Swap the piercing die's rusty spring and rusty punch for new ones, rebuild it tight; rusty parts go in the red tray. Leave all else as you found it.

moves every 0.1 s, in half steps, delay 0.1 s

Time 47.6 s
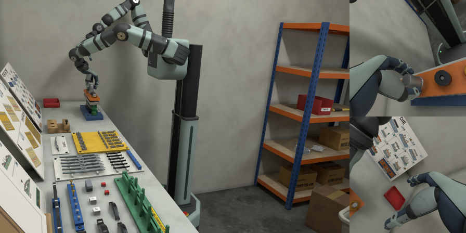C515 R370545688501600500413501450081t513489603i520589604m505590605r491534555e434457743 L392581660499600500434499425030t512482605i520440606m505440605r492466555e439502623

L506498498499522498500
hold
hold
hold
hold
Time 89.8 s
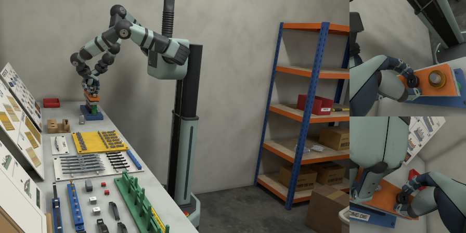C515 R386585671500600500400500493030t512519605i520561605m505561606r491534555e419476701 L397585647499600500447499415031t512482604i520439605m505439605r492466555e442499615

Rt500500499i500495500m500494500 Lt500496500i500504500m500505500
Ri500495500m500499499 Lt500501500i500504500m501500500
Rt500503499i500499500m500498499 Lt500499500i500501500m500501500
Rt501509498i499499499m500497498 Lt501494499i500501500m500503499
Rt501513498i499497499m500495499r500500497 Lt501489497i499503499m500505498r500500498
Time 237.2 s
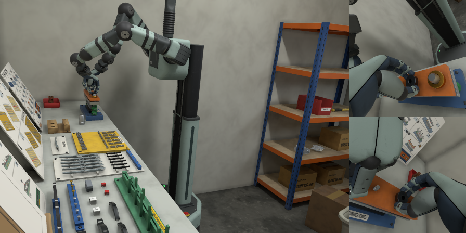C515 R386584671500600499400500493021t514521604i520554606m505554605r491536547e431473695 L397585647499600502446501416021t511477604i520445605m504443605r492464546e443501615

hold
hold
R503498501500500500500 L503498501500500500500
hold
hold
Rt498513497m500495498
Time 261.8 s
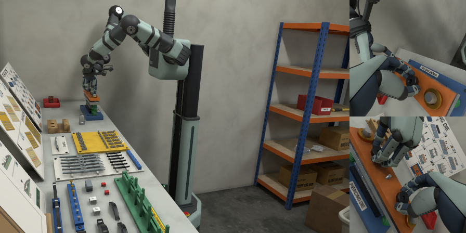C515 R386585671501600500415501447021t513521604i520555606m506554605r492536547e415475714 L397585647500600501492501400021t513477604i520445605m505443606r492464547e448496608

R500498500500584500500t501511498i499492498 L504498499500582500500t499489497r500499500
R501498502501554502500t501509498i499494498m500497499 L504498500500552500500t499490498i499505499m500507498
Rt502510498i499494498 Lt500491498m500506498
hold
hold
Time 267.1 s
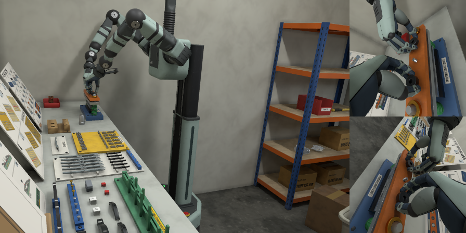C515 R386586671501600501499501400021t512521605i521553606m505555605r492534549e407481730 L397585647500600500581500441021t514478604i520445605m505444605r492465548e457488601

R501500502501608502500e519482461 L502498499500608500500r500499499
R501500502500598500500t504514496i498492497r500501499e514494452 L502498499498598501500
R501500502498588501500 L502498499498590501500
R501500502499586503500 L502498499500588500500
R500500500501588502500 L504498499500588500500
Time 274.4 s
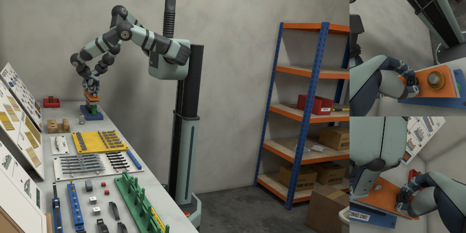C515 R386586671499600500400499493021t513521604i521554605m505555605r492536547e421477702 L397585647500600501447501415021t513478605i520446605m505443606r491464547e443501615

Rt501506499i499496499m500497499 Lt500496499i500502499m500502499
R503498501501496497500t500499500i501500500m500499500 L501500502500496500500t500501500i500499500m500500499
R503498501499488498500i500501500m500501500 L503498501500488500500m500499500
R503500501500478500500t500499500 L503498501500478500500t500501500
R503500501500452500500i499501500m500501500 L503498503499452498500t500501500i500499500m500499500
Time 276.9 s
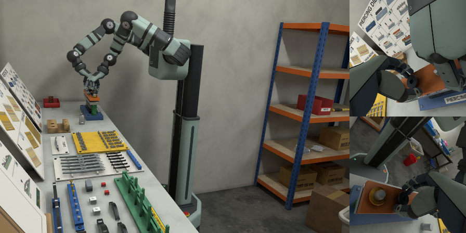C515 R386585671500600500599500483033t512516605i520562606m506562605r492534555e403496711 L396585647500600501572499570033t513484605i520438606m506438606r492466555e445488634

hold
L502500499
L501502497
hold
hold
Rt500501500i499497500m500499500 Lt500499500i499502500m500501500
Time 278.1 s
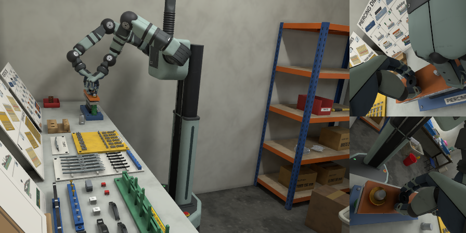C515 R386585671500600500599499483024t512518605i520554606m506555606r492534555e403496711 L396585647500600501572499570024t513481605i520446606m506444606r492466555e445488634

Rt501510498i499496498m499499498r500500499 Lt501491498i499503498m500504498
Rt501515497i499494498m499496498r500500497 Lt501488497i499504498m500506497r500500497
Rt501516496i499492497m499495498 Lt501489498
Rt501514497 L504498500500502500500i499505499m499505498
R504498499500532500500m500495498r500500498 L504498500500534500500r500500498
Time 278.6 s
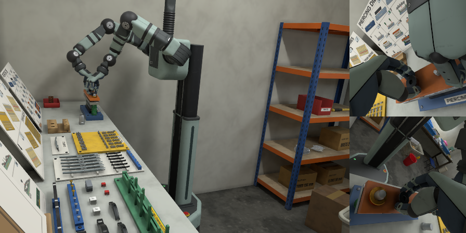C515 R386586671500600500599500483021t512521604i520554606m505555605r492534553e403496711 L396585647500600501572499570022t513479604i520446605m506445605r492466553e445488634

R504498499500578500500i498492498r500500498 L503498501501578502500t501491498r500500498
R504498499500600500500r500500498 L504498500501598502500
R501498497500600500500 L506498500499598503500t500491498r500500498
R501498497500598500500t503513497r500500498 L504498500499598503500e535510390
R502498499500598500500 L504498499501600502500t499489497i499507498m501506498r500499498
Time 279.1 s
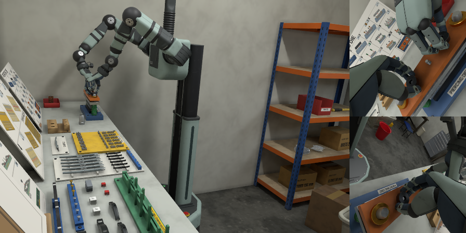C515 R386586671501600500561500421021t511521604i520554606m505555605r492534550e404487725 L396585648500600500600500504021t514479604i520446606m505444605r492466550e453485611

R500498500500600500500 L506498498500602500500r500499498
R500498500501604502500r500501499e515472528 L504498499500606500500
R500498500499608503500 L504498499501610502500t499488497m500508497r500499499
R501500502499610503500 L503498497501612502500
R501500502500608500500r500501499e520480458 L503498497500610500500
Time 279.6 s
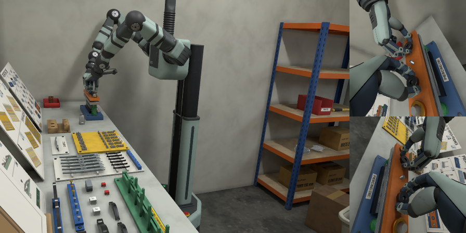C515 R386586671501600500478501402021t512521604i520554606m505555605r492535548e408480732 L397585648500600500567500426021t513479604i520446606m506444605r492465548e456490599

R501500502500598500500e515492449 L505498496500600500500
R501498502499588503500 L503498497498590501500i499508497
R501500502501586502500 L503498497498588501500
R501500502500588500500 L503498497498588501500
R501498502500580500500i498490497 L503498497497580499500
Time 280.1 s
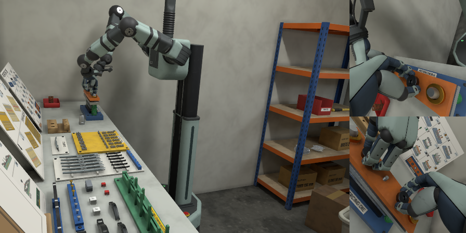C515 R386586671501600500410501456021t513521604i520554606m505555605r492536547e415476714 L397586647499600501482501402021t513478604i520446605m506444606r492464547e448497607

R501498502501550502500 L502498499497548499500
hold
L502498499497502499500
hold
hold
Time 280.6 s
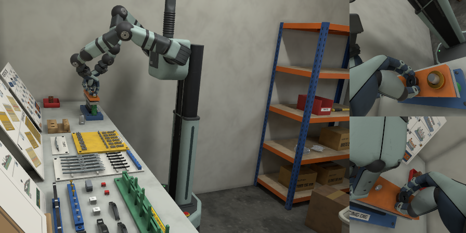C515 R386586671500600500400500493021t513521605i520554606m505555605r492536547e420477702 L397586647500600501447501415021t512478604i520446605m506444606r492464547e443501615

R503500501t501509498i499493498m500497499 Lt501492498i499505499m499506498
R503500501500496500500t500503500i500498500m500499500 L502498499500496500500t500498500i500502500m500502500
R503498501500490500500t500499500i500501500m500501500 L502498499500488500500t500501500i500499500m500499500
R503498501500478500500 L502498499499476498500
R503500501500452500500t500499500i499501500m500501500 L503498501499450498500t500501500
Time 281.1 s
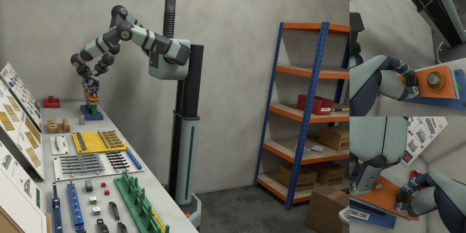C515 R386586671500600501401500487024t513520605i521556606m505556605r492536547e420477703 L397586647500600501452501412024t512479604i521445606m506442606r492464547e443501614

R502500499500426500500t500499500m500501500e479486562 L503498501499424498500t500501500i500499500m500500499
R503498501500414500500t500497500i500503500m500504500e474492577 L501498504500414500500t500503500i500497500m500497500
R503496501500412500500t500495500i500508499m500506500r500499503 L501498502500414500500t500504500i499493499m500495499r500501503e537480447
R502498499499412498500t500497499i500508498m500505500r500499504 L501498502500412500500t501503500r500501504
R502500499499404498500t500499500i500504499r500499505 L501498502500404500500i499497500m500499500r500501505
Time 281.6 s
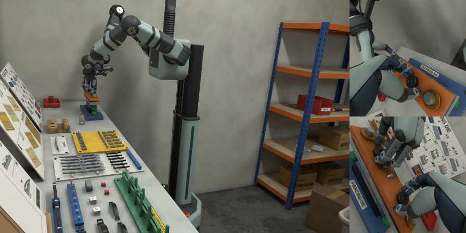C515 R386586671500600501439501421034t513515605i520562605m505561605r492535550e411476725 L397586647500600500529500404033t512483604i520439605m506437605r492465550e453493600

R502498499500396500500t500501500i499500500r500499505 L501498502500398500500r500501505
R503498501500392500500i500498500 L501498502500394500500r500501504
R504498500500392500500r500500503 L501498502500394500500
R503498501499396498500 L500498500500398500500
R503498501499400498500 L498498501500402500500e471484569
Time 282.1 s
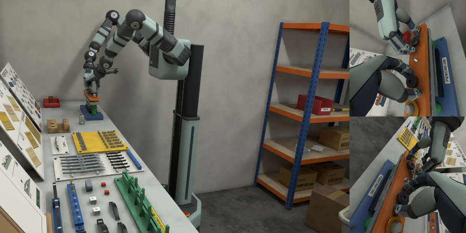C515 R386586671500600500532500405034t513516605i520562605m505562605r492534555e405484729 L397585647501600500595499470033t512483604i520438605m506438606r492466555e455486604

R504500500500404500500 L499500503500402500500
R504500500500404500500 L499498503500402500500
R505498502500400500500 L498498501500400500500
R505498502502398499500 L500498500500396500500
R504500500502426499500 L502498499500422500500
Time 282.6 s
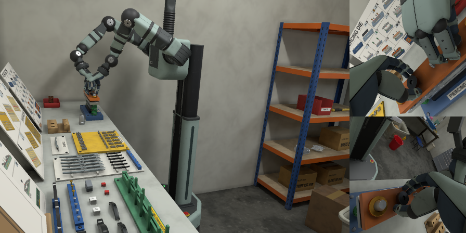C515 R386585671500600499592500460034t513516605i520562605m505562605r492534556e403492717 L396585647500600501587499550033t512483604i520438605m506438606r492466555e448485624

R504500499502468499500 L504500500500464500500
hold
R506498500
hold
hold
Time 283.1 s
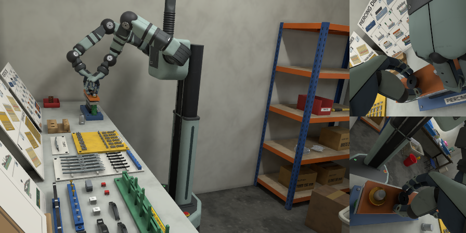C515 R386586671501600500599500483034t513516605i520562605m505562605r492534556e403496710 L396585647500600501571500570033t512483604i520438605m506438606r492466555e445488634

Rt500503500i500499500m500498500 Lt500498500i500502500m500503500
Rt500505500i500496500m500495500 Lt500496500i500505500m500506500
Rt500505500 Lt500496500
Rt500502500i500496500m500495500 Lt500496500i500505500m500506499
Rt499500499i500496500m500495500 Lt500496500i500505500m500506499
Ri500496500m500495500 Lt500501500i500505500m500501500
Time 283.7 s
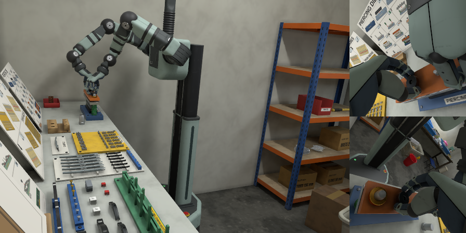C515 R386586671501600500599499483026t513519605i520557605m505557605r492534556e403496710 L396585647500600501572500570024t513480604i520444605m506443606r492466555e445488634

Ri500496500m501500500 Lt500499500i500501500m500501500
Ri500496500 Lt500494499i500502499m499504499
Rt500500501i500496500 Lt501488497i499504498m499506497r500500498
Rt500504500i499499500m500497499 Lt501490498m500505498
Rt501509499i499498499m499495499r500500498 Lm500506498r500500497
Rt501512497i499496498m499493498 Li500505499
R502498499498514501500r500500497 L504498499500514500500t500491498r500500498
R502498499498554501500t500509498i500495499 L504498499500556500500r500500498
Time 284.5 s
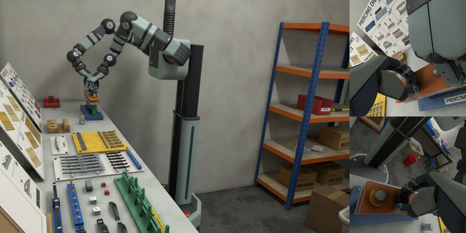C515 R386586671501600501599499483022t513520604i520554605m505554605r492534554e403496710 L396585647500600501572499570022t513479604i520445605m505444606r492466552e445488634

R503498497501590502500r500500498 L504498500498592501500
R503498497500602500500i499495499r500500498 L504498500499600503500t500490498m500506498r500500498e531492392
R501498497500600500500t501511498i499494499m500493498r500500498 L504498500501598502500t500488497i499505498m500507497r500500498
R499498498500596500500t501509498i499496499m500494498r500500498 L504500499501598502500t500487497i499506498m500508497e537510400
R500498500500596500500r500500498 L504500499501598502500r500499498e531508430
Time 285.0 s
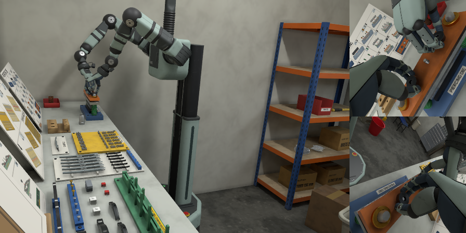C515 R386586671501600500554500416022t512520604i520553605m505554605r492534551e404486726 L397586648501600500600499495021t513478604i520446605m505444605r492466549e454485608

R500500500501600502500t501510498r500500498e513474538 L504498499501602502500
R498500501501606502500r500501498 L504498499501608502500t499488497
R499498503498608501500t502511498i499495499m500493498 L504498499501612502500
R501500502499610503500t502512497i499494498 L503498497501612502500r500499499
R501500502501604502500t502513497m500492497r499501499e516486453 L503500497501606502500
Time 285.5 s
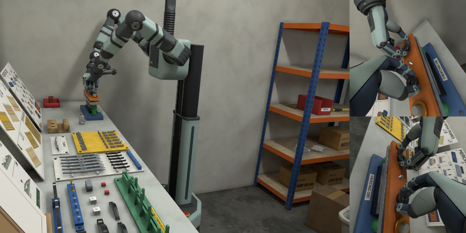C515 R386586670501600500470501405022t512520604i520553605m505555606r492535548e408479731 L397586648500600500560500420021t514478604i520446605m505444606r492465547e456489600

R501500502500592500500t501512497i499493498 L503498497500596500500
R501500504498586501500e526494413 L502498499498588501500
R503500503501586502500 L502500499498586501500
R503500501500588500500 L504500499500588500500
R503500501500570500500 L504498499500570500500
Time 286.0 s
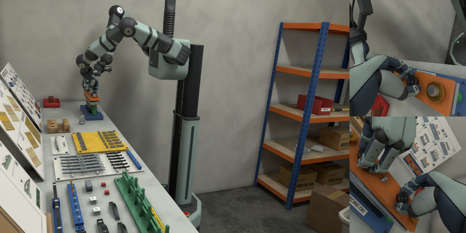C515 R386586671500600500405500469021t513520604i520553605m506555606r491536547e418476707 L397586647500600501468501405020t514478604i521446605m505444606r492464547e444499613

R503500501500536500500 L503498501498534501500
Rt502510498i499495498 Lt498493498i499504499m500507497
Rt502509499i499496499m499494498 L503498501
Lt498492498
Rt501510498i499495499m499493498 Lm500506498
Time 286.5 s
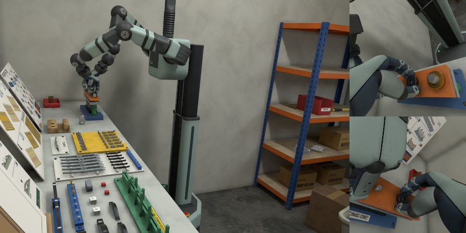C515 R385586671500600500400500493022t513520604i520553605m506555605r491536547e420477702 L397586647500600501447500415021t513478604i520446605m505444605r492464547e443501616

Rt501508498i499496499m500495498 Lt499493499i499503500m500505499
Rt500503499i500498499m500498499 Lt500498500i500501500m500502500
R504500500500496500500t500499500i500501500m501500500 L503498501500496500500t500501500i500500499m500500499
R504500500500490500500m500501500 L503500501500490500500i500499500
R503498501500478500500t500499500i500501500 L503500501500478500500t500501500i500499500m500499500
R503498501500448500500t500498500i500501500m500501500e480492548 L503498501500448500500t500501500i500499500m500499500
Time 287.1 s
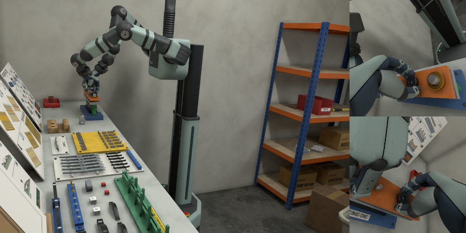C515 R386586671500600500401500487025t513519605i521555606m506557606r491536547e419477704 L397586647500600500452500412024t513480605i520444605m505443605r492464547e444500614

R503500501500420500500t500496500i500503500m500503500e486482559 L503498501500418500500t500503500i500497500m500497500
R503498501500410500500t500495500i500507500m500507500r500499502e485486561 L503498501502408499500t500504500i500496500m500496500
R503496501500412500500t500498500m500507500r500498505 L503496501502412499500t500503500
R500496500500410500500t500501500i499503500r501498506 L501498502500412500500i500497500m500498500r500501504
R500498500500402500500m500500499 L499500503500404500500r500502505e532478471
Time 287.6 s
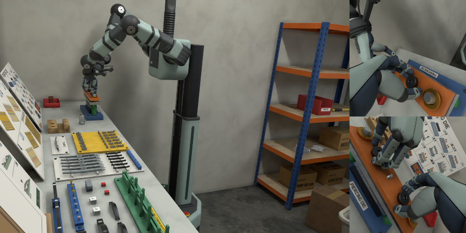C515 R386586671500600501429501430035t513515605i521562606m506562606r491535549e415474718 L397586647500600501516501401031t513483605i521441605m505439606r492464547e451493604

R500500500500394500500r500500504 L499498503500396500500r500502505
R503498501499392498500 L501496502500394500500r500501505
R504498500499394498500r500500502 L501498502500394500500i499499500r500500504
R503498501500398500500 L500498500500398500500
R503500501500400500500 L498498501500402500500e470486574
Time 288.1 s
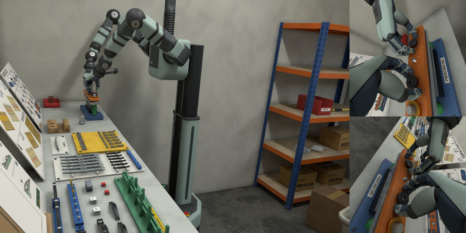C515 R386586670500600501517500401033t513517605i520562606m506563605r491534555e406482728 L397586647501600500590499456033t513484605i520439605m505438606r492467554e456486604

R503500501500402500500 L498500501500402500500
R504500500500402500500 L498500501500402500500
R505498502502400499500 L500498500500398500500
R505498502502402499500 L502498499500398500500
R504498500500434500500 L503498501500432500500
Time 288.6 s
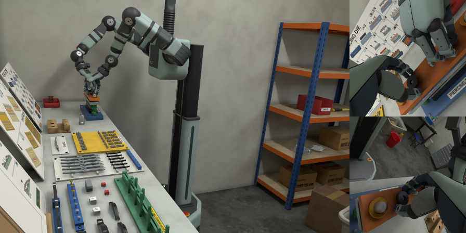C515 R386586671500600500589500455033t513517605i520562606m506562605r492534555e403493715 L396585647500600501589499545033t513484605i520438605m505438606r492466555e448484627

L503500501500472500500
hold
R504500500
hold
hold
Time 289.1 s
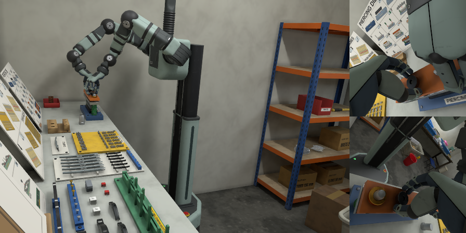C515 R386586671500600500599500483033t513517605i520562606m506562605r492534555e403496710 L396585647500600501571500570033t513484605i520438605m505438606r492466555e446487635

Rt500503500i500496500m500498501 Lt500496500i500502500m500504500
Rt500505500i500494500m500496501 Lt500495500i500504500m500506500
Rt500505500i500494500m500495500 Lt500495500
Rt499500500i500494500m500494500 Lt500495500i500504500m500506500
Rt500499500i500494500m500494500 Lt500501500i500504500m500503500
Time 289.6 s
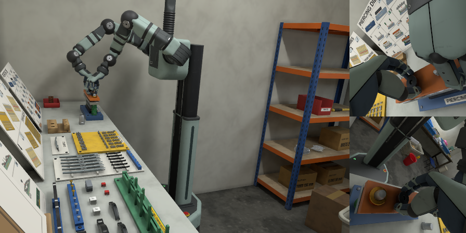C515 R386586671500600500598500482026t513519605i520556606m506558605r492534555e403496710 L396585647500600501572499570026t513480605i520441605m505443606r492466555e446487636

Ri500499500m500495500 Li500504500m500501499
Li500504500
Rt501512498i499493498m499496498r500500499 Li500504500
Rt501521494i499488496m499492496r500500497 Lt501489498i500503499m500506498
Rt501519495 Lt502479494i499507497m500510496r500500498
Rt502520494i498488496m500491496 Lt502478494i499508497m500510497
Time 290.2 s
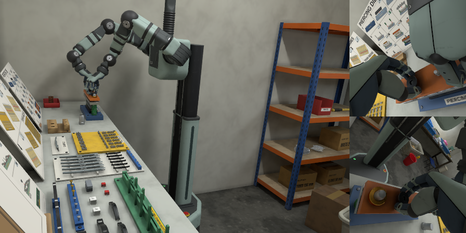C515 R386586671500600500598500482020t512521604i521553606m505554605r492534553e403496710 L396585647500600501572499570021t513479604i520446605m505445605r492466555e446487635

Rr500500498 Li499509497m499511496r500500497
Rr500500498
Rr500500498 Lt501481494r500500498
R504498500500506500500 L502498499500508500500r500500498
R504498499500522500500r500500498 L502498499500524500500
R504498499500534500500 L504498499500534500500r500500498
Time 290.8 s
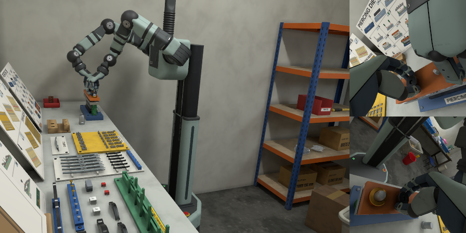C515 R386586671500600500597500475020t512520604i520553605m506554605r492534550e403496711 L396585647500600501577499564020t513478604i520447605m504445605r492466550e446486634

R502498499500538500500 L504498500500538500500
R502498499500540500500r500501498 L504498500501538502500r500499498
R502496499500540500500 L504498500501540502500
R502496499500540500500 L503498501500540500500
R502498499500538500500 L503498501500538500500
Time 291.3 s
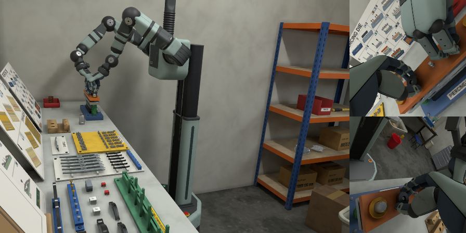C515 R386586671501600500584500445020t512521604i520553606m506554605r492535548e403492716 L396586647500600501593500536020t514478604i520446605m504445605r492465548e448484627

R502498499501538502500t504520494r500501499 L504498500501538502500r500499499
R502498499501538502500 L504498500501540502500t499478493i498510497m501511496
R502496499500534500500 L503498501500536500500t500476491i498511496m501513495
R502498499498524501500t504521493i498488496m499490496r500501500 L503498501500524500500t500473490i498513496m500514494
R503498501498516501500t504524492i498486495m499489495 L503498501500516500500
